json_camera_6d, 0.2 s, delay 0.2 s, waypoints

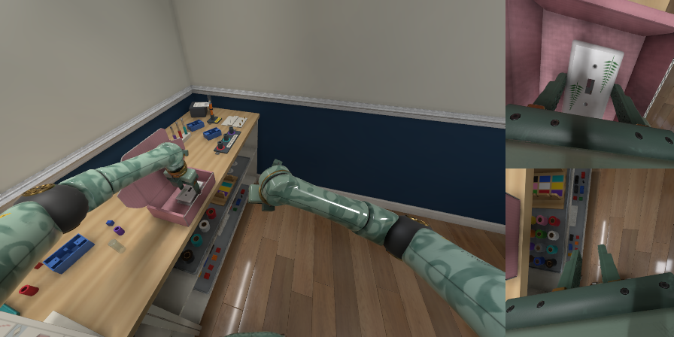R 32 109 576, -13 33 93, 99 6 11, 26. L -268 87 716, 4 64 77, 96 19 -21, 69. Base. Head -2 43. Camera 592, 0 -73 -68
{"right": {"position": [0.032, 0.109, 0.576], "rotation": [0.023, -0.940, 0.340, 0.992, 0.064, 0.111], "gripper": 0.026}, "left": {"position": [-0.268, 0.087, 0.716], "rotation": [0.280, -0.743, 0.608, 0.959, 0.191, -0.209], "gripper": 0.069}, "base": [0.000, 0.000, 0.000], "head": [-0.035, 0.752]}

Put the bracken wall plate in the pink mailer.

{"right": {"position": [0.032, 0.109, 0.575], "rotation": [0.021, -0.941, 0.337, 0.992, 0.061, 0.109], "gripper": 0.026}, "left": {"position": [-0.268, 0.100, 0.729], "rotation": [0.272, -0.749, 0.605, 0.961, 0.185, -0.203], "gripper": 0.082}, "base": [0.000, 0.000, 0.000], "head": [-0.032, 0.752]}
